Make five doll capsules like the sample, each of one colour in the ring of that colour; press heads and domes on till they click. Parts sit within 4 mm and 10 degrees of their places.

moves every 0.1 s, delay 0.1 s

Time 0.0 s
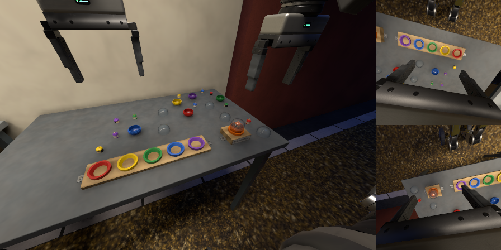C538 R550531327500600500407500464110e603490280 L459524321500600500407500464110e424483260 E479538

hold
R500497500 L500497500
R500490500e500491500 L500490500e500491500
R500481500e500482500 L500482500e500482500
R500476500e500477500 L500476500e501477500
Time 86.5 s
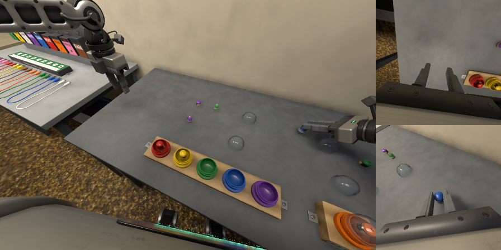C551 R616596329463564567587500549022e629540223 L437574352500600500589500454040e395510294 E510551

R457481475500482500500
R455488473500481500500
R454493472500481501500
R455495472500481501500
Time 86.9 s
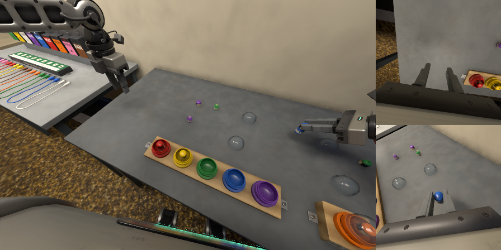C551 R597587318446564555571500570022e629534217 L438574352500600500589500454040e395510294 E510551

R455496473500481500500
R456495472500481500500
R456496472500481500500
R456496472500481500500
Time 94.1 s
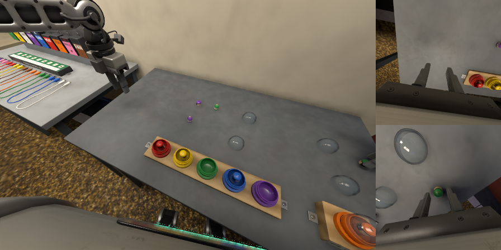C551 R654607294500600499582500557040e629541227 L438574352500600500589500454040e395510294 E510551

R499504501
R499502500
hold
R500500500500500500460
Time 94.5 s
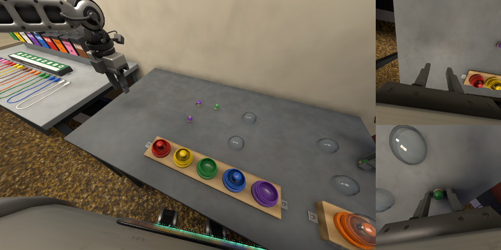C551 R654609294500600500582500557040e629541227 L438574352500600500589500454040e395510294 E510551

hold
hold
hold
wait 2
R496483502
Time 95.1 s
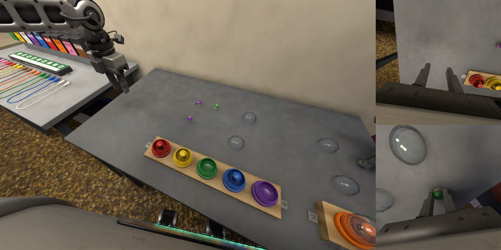C551 R654609294500600500582500557022e629541228 L438574352500600500589500454040e395510294 E510551

R490467506
R476465514
R463475521
R455486527
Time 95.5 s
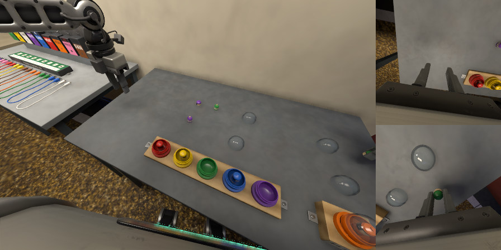C551 R644596299500600500582500558022e629540229 L438574352500600500589500454040e395510294 E510551

R453494528
R452498528
R452499529
R452500529
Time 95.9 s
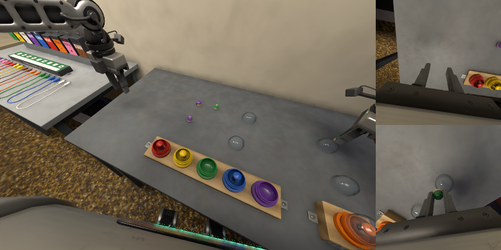C551 R624594311500600500582500557022e627545240 L438574352500600500589500454040e395510294 E510551

R452500528
R452500528
R451499528
R452499529
